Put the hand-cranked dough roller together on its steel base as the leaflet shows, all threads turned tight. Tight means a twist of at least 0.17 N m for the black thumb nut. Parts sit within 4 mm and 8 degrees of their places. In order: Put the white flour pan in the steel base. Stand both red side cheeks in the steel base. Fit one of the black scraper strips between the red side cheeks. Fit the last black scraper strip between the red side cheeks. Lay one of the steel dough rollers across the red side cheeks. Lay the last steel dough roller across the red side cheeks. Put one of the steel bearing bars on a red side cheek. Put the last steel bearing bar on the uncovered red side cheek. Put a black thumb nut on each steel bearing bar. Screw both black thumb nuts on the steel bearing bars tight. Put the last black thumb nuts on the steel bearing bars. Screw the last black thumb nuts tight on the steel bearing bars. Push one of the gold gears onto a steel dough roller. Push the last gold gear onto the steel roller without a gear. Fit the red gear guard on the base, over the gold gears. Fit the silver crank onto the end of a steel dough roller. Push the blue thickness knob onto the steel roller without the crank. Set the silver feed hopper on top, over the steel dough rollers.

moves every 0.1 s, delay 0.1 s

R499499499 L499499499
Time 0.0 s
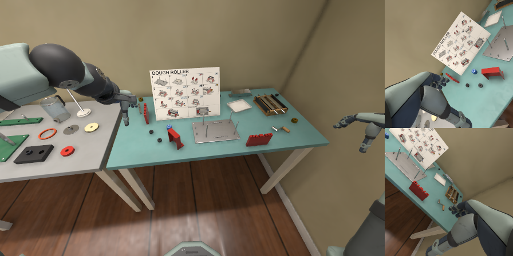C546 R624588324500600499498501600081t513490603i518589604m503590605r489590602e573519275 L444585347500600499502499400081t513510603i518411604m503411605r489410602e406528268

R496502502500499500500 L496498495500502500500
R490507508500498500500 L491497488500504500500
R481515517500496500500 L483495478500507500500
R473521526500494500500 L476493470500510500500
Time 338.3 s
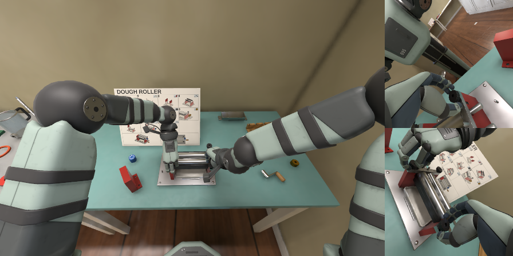C546 R519630323500600499468501595031t511517604i519560605m503561605r492535550e563524284 L477630322501600499482501598030t513482604i520440605m505440605r492466555e451539295

Rr500499504
Rr500500503
Rr500500502
hold
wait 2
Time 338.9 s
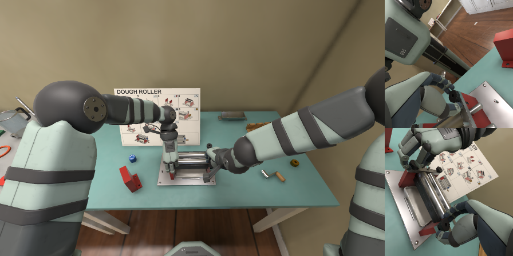C546 R519630323500600498468502595029t512518604i519560605m505560605r492534555e563524284 L477630322501600499482501598030t513482604i520440605m505440605r492466555e451539295

hold
R500500499
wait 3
R500490499t501497500i500504500m500504500 L499489499
R502481499t501493500i500508500m500507500 L499479499500499500500
R511479500500501501500t501490500i500511500m500510500 L496473499500493500500
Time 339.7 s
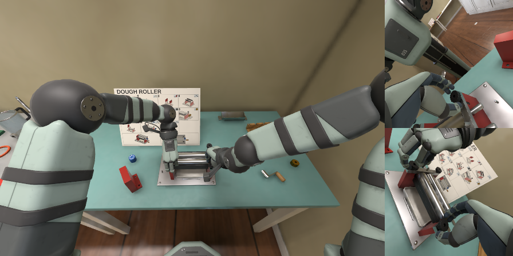C546 R519627323500600498468501595035t512516604i519563605m505563605r492534555e564522281 L477626322501600499482501598030t513482604i520440605m505440605r492466555e450537294

R524485502500501502500 L492474500500485500500
R540496506499500504500 L486476503500474500500
R554506509498500505500 L481479506500466500500
R561511510498500505500 L479480507500462500500
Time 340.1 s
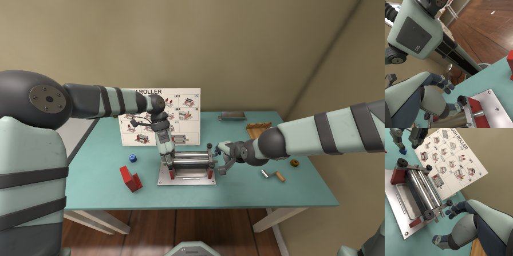C546 R534625325495600497469501595050t513508604i519571605m505570605r492534555e585525275 L472617324501600500450501587030t513482604i520440605m505440605r492466555e436533290

R561511509499501505500 L479480505500461500500
R561511508499501505500 L478480504500460500500
R561510508498500505500 L477480504500460500500e458495473
R561511509498500505500 L477480505500460500500e461495471
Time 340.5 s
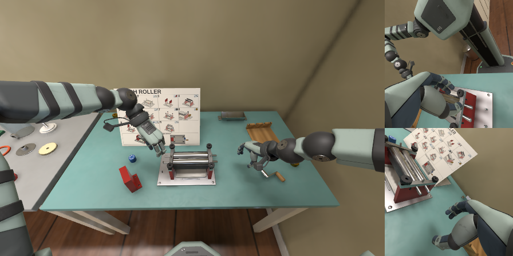C546 R559629329487599495469501595050t513508604i519571605m505571605r492534555e608538264 L463609327501600500411501546030t513482604i520440605m505440605r492466555e418529280

R561512510498500505500 L477479505500460500500e467494469
R561512510499501505500 L478479505500460501500e473493467
R560511509499501505500 L478480504500461501500e478494467
R561511509498501505500 L478480504500461500500
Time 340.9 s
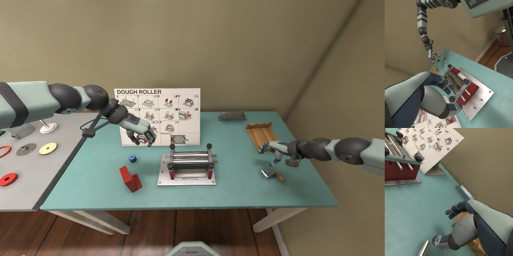C546 R584635334479597493470501595050t513508604i519571605m505571605r492534555e618550256 L454601329500600500401500490030t513482604i520440605m505440605r492466555e405527266

R562511510498501505500 L478480505500460500500
R562512510499501505500 L478480505500460500500
R561512509499501505500 L478480505500461500500
R558512508499501505500 L478480505500461500500e496495477
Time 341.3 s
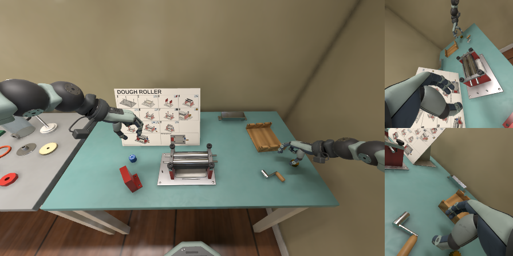C546 R610640338471595490471501596050t513508604i519571605m505571605r492534555e620558259 L445593332500600500422500437030t513482604i520440605m505440605r492466555e401524253

R550512508499501504500 L479480505500461500500e489505485
R533515504499501502500 L478480505500461500500e488509493
R513517501 L479481504500464500500e495504498
R502512500 L483485503500472501500e502498501
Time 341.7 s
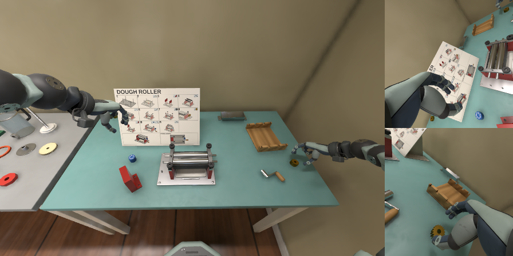C546 R624646340467594489471501596050t513508604i519571605m505571605r492534555e619567266 L436584334500600499466500406030t513482604i520440605m505440605r492466555e397526248

R500504499 L489490501500481501500e505496502
L494495500500490500500
hold
hold
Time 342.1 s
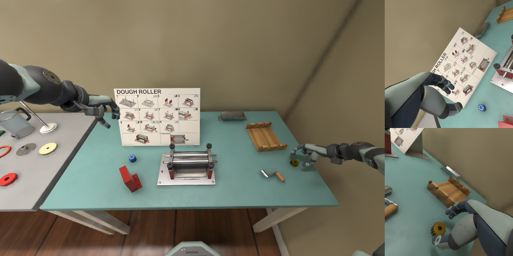C546 R624647341467594489471501596050t513508604i519571605m505571605r492534555e619568266 L433582335500600500484500401030t513482604i520440605m505440605r492466555e398525248

hold
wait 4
R498498499
hold
hold
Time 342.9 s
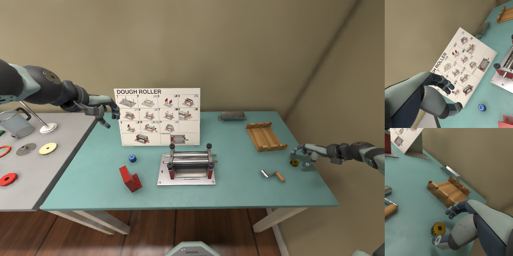C546 R624647341467594489471501596050t513508604i519571605m505571605r492534555e620568266 L433582335500600499483499401030t513482604i520440605m505440605r492466555e398525248

hold
R499508499t500505500i500496500m500497500
R499516500t500508500i500493500m500493500
R499517500t500511500i500490500m500490500
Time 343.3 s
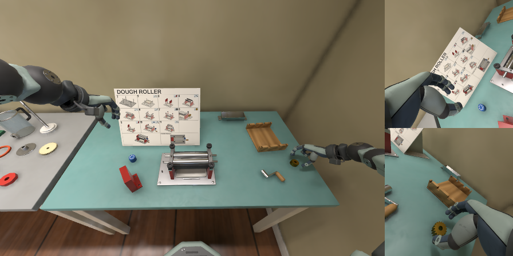C546 R624651341468594489471501596044t513511604i519568605m505568605r492534555e619570267 L433582335500600499483499401030t513482604i520440605m505440605r492466555e399525248

R498512499t500512500i500489500m500489500
R498507499t500510500i500489500m500489500
R499503499t500508499i500496500m500496499
Rt502520493i499492497m500492496r500500498
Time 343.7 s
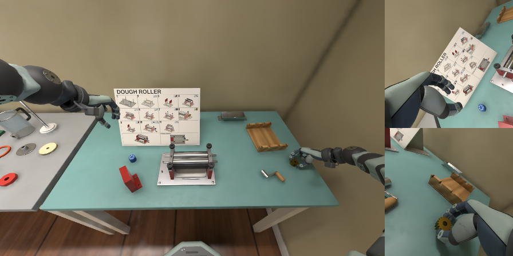C546 R624655341467594489471501596025t513520604i520557605m505557605r492534555e619572268 L433582335500600499483499401030t513482604i520440605m505440605r492466555e398525248

Rt504535484i498486495m500486493
Rt504535482i498483493m500484492r500500497
Rt504536482i498479493m499480492
R499497498m499479491r500500498
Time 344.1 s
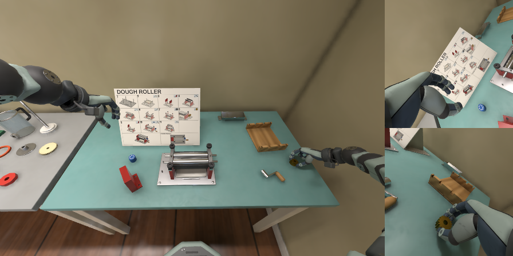C546 R624655341468594489471501596021t514524603i520558605m505558604r492534552e619573269 L433582335500600499483499401030t513482604i520440605m505440605r492466555e398525248

R499489498r500500498
R498480498m501481491r500500498
R493471497499498498500t503532484i497482493m500483492r500500498
R485467493496495495500t502529487i497484495m500484493r500500498
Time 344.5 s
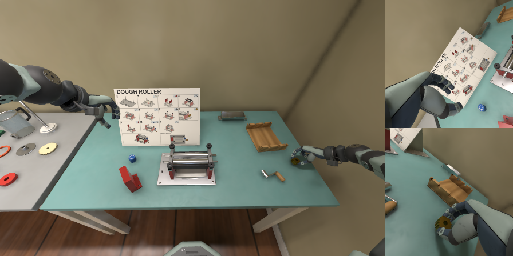C546 R623648340468594489471502596021t514524604i521557605m505557605r492534550e619567266 L433582335500600499483499401030t513482604i520440605m505440605r492466555e398525248

R469465487492491489500t502527489i497486495m500486494r500500498
R456466479488488484500t502525490i497486496r500501498e480444500
R448465474485486481500t502524491i498487496m500487495e470441505
R447466472483485481500t501523491
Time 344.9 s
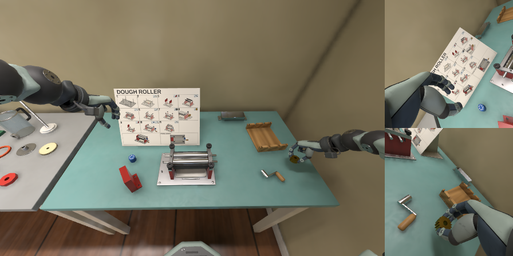C546 R608635333490595471459522588021t513523604i520557605m505557605r492535548e612546265 L433582335500600499483499401030t513482604i520440605m505440605r492466555e398525248

R447467472482485482500m500488495r500501499
R448468473481485484500
R448469473480486485500t502525490i498486495m501487494
R450471475480487486500t502527489i497485495m500486494
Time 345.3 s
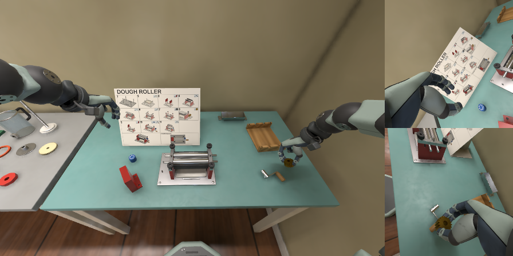C546 R589621321520584449452554569021t513523604i521557605m505557605r492536547e591526271 L433582335500600499483499401030t513482604i520440605m505440605r492466555e399525248

R460477480484490489500m500485494
R472484485488493493500
R486492492493497497500t503528488
hold
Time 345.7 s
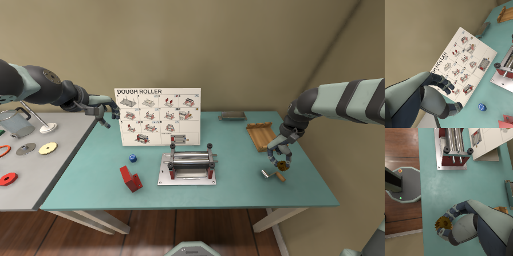C546 R577613314536570438453570553021t513523604i519557605m505557605r492536547e577520274 L434582335500600499483499401030t513482604i520440605m505440605r492466555e399525248

hold
R501500499
hold
hold
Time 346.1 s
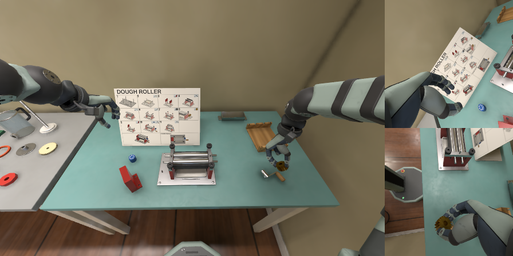C546 R577614314535570438452571552021t513523604i519557605m505557605r492536547e576520274 L433582335500600499483499401030t513482604i520440605m505440605r492466555e399525248

B501500503
B505502513
B510504528
B516506543
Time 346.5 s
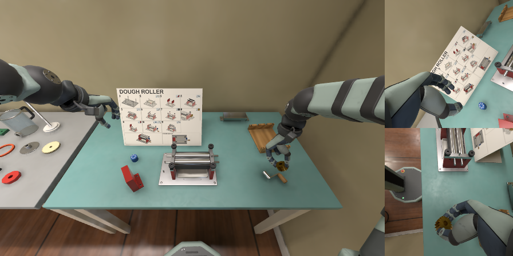C546 R577614315535570438452570553021t513523604i519557605m505557605r492536547e575520275 L433581335500600500483500401030t513482604i520440605m505440605r492466555e398525249

L497501501500500500500 B520507555
B524509565
B526511572
B528511576
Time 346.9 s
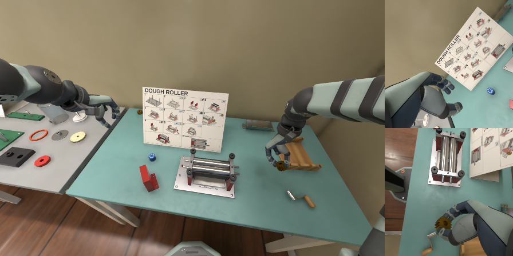C546 R577614315535570438452571552021t513523604i519557605m505557605r492536547e576520274 L433582335500600499483499401030t513482604i520440605m505440605r492466555e399524248

B527511575
B527510573
B524510566
R500499498 B521508558
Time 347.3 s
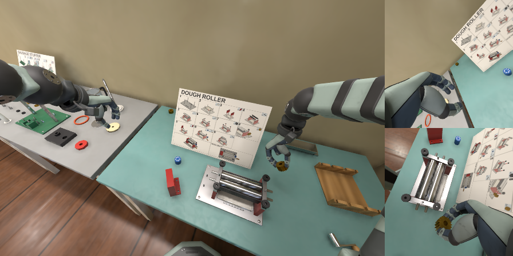C546 R577613314535570438452571552021t513523604i519557605m505557605r492536547e576520274 L433582334500600500483500401030t513482604i520440605m505440605r492466555e399524247

B516506546
B512504533
B506502517
hold
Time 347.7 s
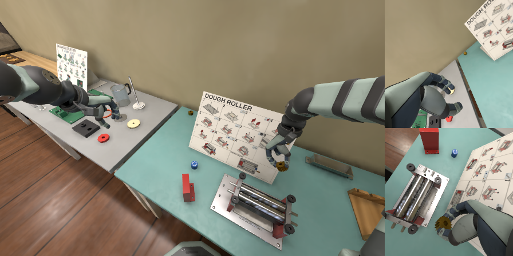C546 R577613314536570438453571552021t513523604i519557605m505557605r492536547e577520273 L434582334500600500483500401030t513482604i520440605m505440605r492466555e399524247

hold
hold
hold
hold
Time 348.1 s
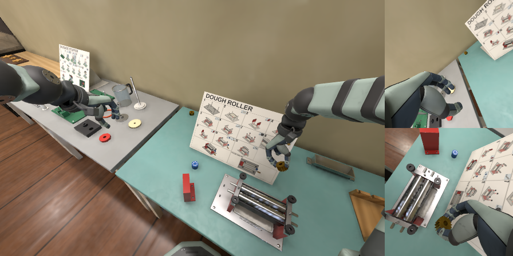C546 R577614315535570438452570553021t513523604i519557605m505557605r492536547e576520275 L433582335500600500483500401030t513482604i520440605m505440605r492466555e399525248

hold
hold
hold
hold
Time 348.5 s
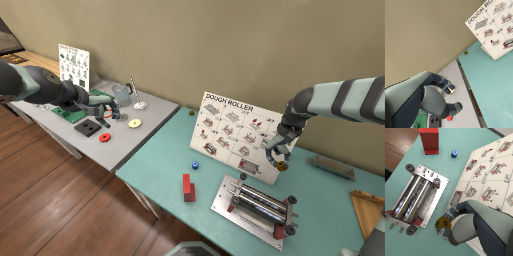C546 R577614314535570438452571552021t513523604i519557605m505557605r492536547e576520274 L433582335500600500483500401030t513482604i520440605m505440605r492466555e399524248

Re493499502
Re482495503
Re474494503
R499499499e471495504
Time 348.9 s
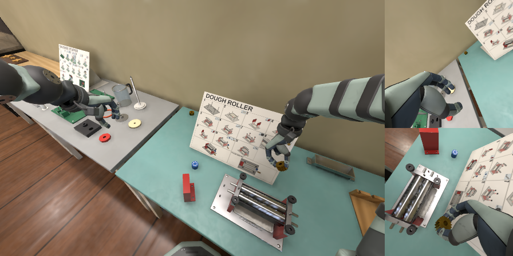C546 R577614315535570438452571552021t513523604i519557605m505557605r492536547e570518274 L433582335500600500483500401030t513482604i520440605m505440605r492466555e399524248

Re471498506
Re472499507
Re473502509
R501500499e474504510
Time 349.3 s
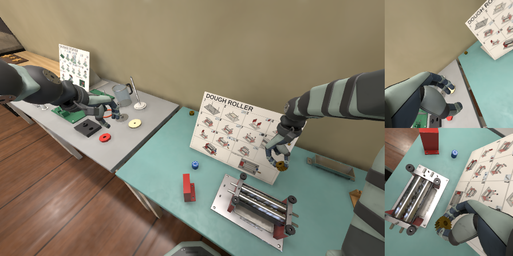C546 R577613314536570438453571552021t513523604i519557605m505557605r492536547e558517277 L433582335500600500483500401030t513482604i520440605m505440605r492466555e399524248

Re475507511
R500500499e476509512
Re476511513
Re478513514
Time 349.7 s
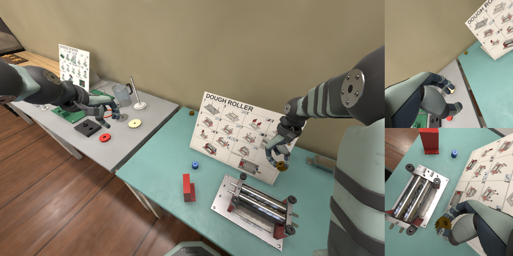C546 R577614315536570438453571553021t513523604i519557605m505557605r492536547e548520281 L433582335500600500483500401030t513482604i520440605m505440605r492466555e399524248

Re479515514
R499500499e481517515
R492503504497498499500e484516514
R482506509493495497500
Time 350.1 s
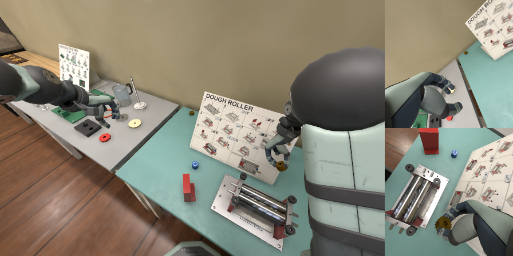C546 R576614315537569437453572551021t513523604i519557605m505557605r492536547e539526286 L433582335500600500483500401030t513482604i520440605m505440605r492466555e399524248

R468510518487490493500
R456514525482487490500
R446518523477486489500
R441520514474487488500
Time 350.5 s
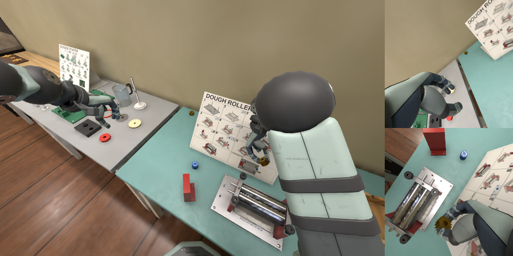C546 R559619324555546431456587524021t513523604i519557605m505557605r492536547e534538294 L433582335500600500483500401030t513482604i520440605m505440605r492466555e399524248

R442521499472488488500
R444520484472490489500
R448521474473492490500
R452523470474494490500
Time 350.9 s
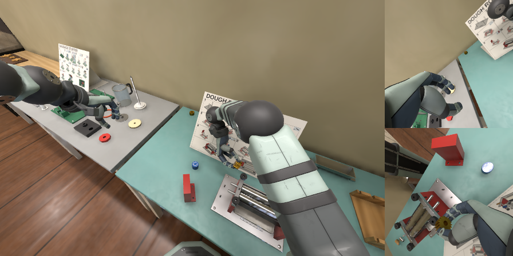C546 R539625321570512429469594486021t513523604i519557605m505557605r492536547e532552301 L433582334500600500483500401030t513482604i520440605m505440605r492466555e399524247

R470527478483497493500
R489530487492499497500
R506522492
R514510491
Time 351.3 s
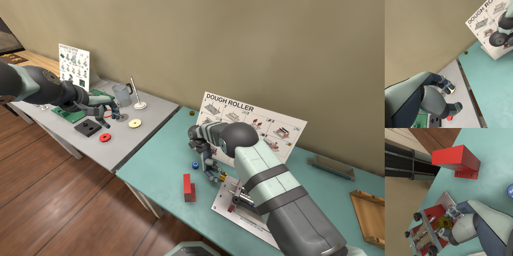C546 R529637313573491432478591465021t513523604i519557605m505557605r492536547e528571305 L434582334500600500483500401030t513482604i520440605m505440605r492466555e400524247

R512501493i499484495m499484493
hold
hold
hold
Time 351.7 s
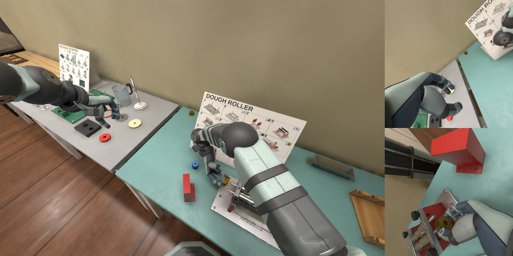C546 R531638312573492432478591465021t513523604i521557605m505557605r492536547e528570305 L434582334500600500483500401030t513482604i520440605m505440605r492466555e399524248

Rt503527489i497485495
hold
hold
hold
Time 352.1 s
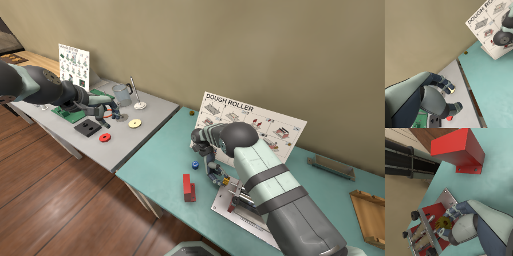C546 R531638312573492432478591465021t513523604i520557605m504557605r492536547e528570305 L434582334500600500483500401030t513482604i520440605m505440605r492466555e399524248

hold
hold
R502500499
R503501499
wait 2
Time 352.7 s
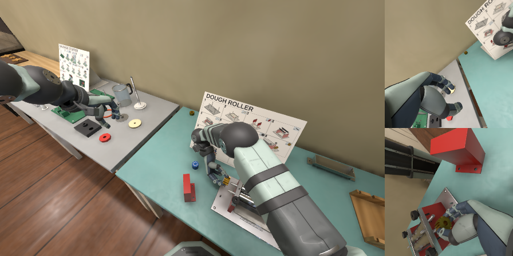C546 R532638312573492432478591465021t513523604i520557605m504557605r492536547e528570305 L434582334500600500483500401030t513482604i520440605m505440605r492466555e399524248

hold
R503499497
R505499496499500499500
R506499495
R505499496
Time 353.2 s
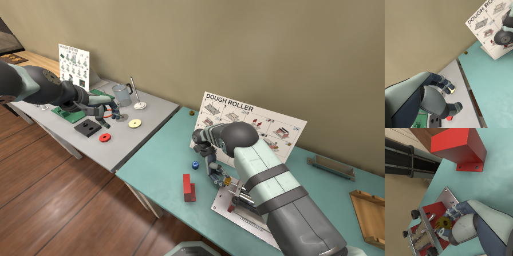C546 R533638311573490432479591465021t513523604i520557605m504557605r492536547e528570305 L434582334500600500483500401030t513482604i520440605m505440605r492466555e399524248

R506499496
R507499495
R509499494
R510499494
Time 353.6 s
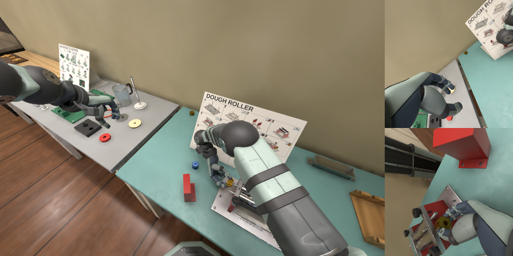C546 R536638310573490432479591465021t513523604i520557605m504557605r492536547e528568304 L434582334500600500483500401030t513482604i520440605m505440605r492466555e399524248

R511499493
R510499494
hold
hold
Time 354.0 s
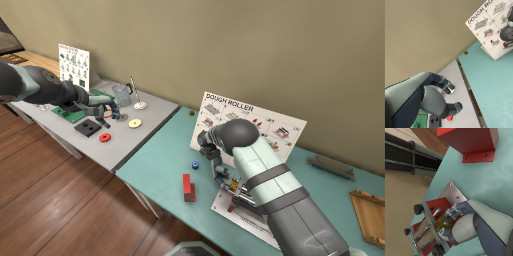C546 R539638308573490432479591465021t513523604i520557605m504557605r492536547e527566304 L434582334500600500483500401030t513482604i520440605m505440605r492466555e399524248

hold
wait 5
R502500499t501515496i498491498m500491497e497500499
Rt500501500i500499500m500499500
Rt500499500i500501500m500501500
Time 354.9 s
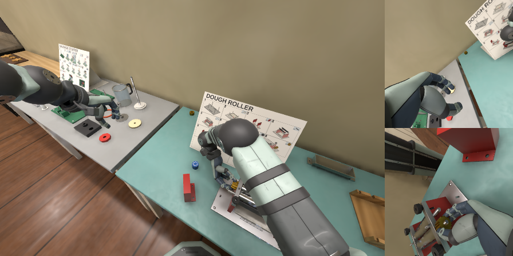C546 R539638308572490432479591465022t514522604i520558605m504557605r492536547e526566303 L434582334500600500483500401030t513482604i520440605m505440605r492466555e400524248

Rm500501500
Ri500501500m500501500
Rt500499500m500501500
Rt500496500i500504500m500504500
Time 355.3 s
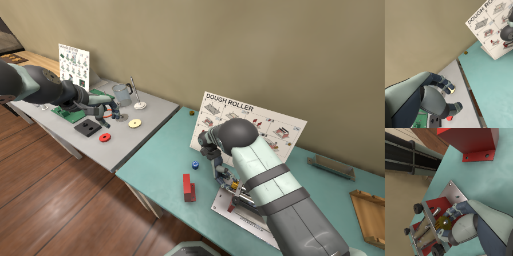C546 R539638308573490432479591465026t514521604i521560605m504560605r492536547e526566303 L434582334500600500483500401030t513482604i520440605m505440605r492466555e399524248

Rt499492500i499506500m500506500r500499504
Rt499494501i499506500m501505500
Rt499497500i499502500m501501500r500500506
Ri500499500r500499505
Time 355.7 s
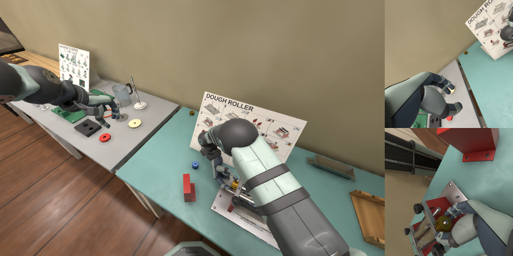C546 R539638308573490432479591465038t513515605i520565605m505565605r492535551e526566303 L434582334500600500483500401030t513482604i520440605m505440605r492466555e399524248

Rr500499504
R497500502
R491501508r500500501
R489496514502500500500
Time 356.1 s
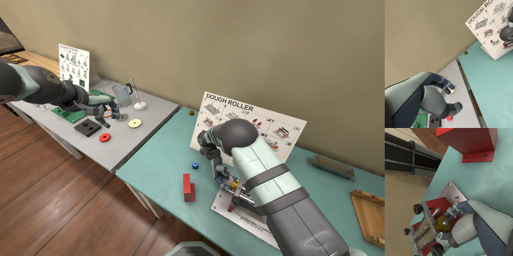C546 R537638310573490432479591465036t513515604i520564605m505564605r492534555e526567304 L434582334500600500483500401030t513482604i520440605m505440605r492466555e399524248

R494485518504500501500
R503470519507500502500
R515455517510500503500
R524444516512500503500
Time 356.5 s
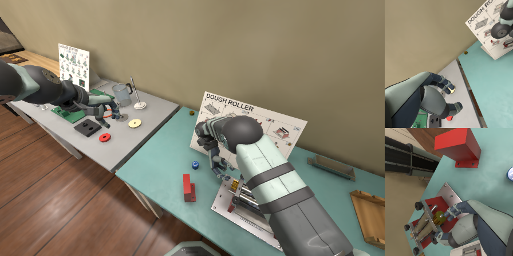C546 R538627317573498432477593473036t513515604i520564605m505564605r492534555e529559302 L434582334500600500483500401030t513482604i520440605m505440605r492466555e400524247

R527440516513500503500
R527441516515501504500
R527441518519502505500
R526447516524504507500
